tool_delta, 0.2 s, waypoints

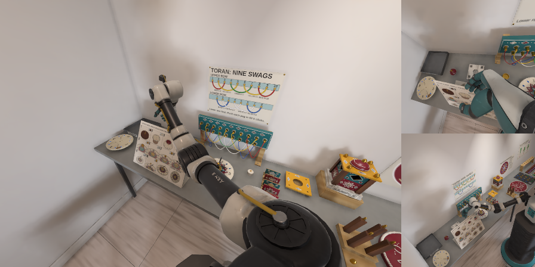R -227 352 666, -76 65 0, 43 50 75, 37, tips 15 21 125, 21 72 125, 4 73 125, -12 74 122, -28 75 109. Base. Head -45 35. Camera 717, 0 58 82, 100 0 0

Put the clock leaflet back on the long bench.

R494474505501499500501t500499500i500500500m500500500r500500500l500501500 B500500501
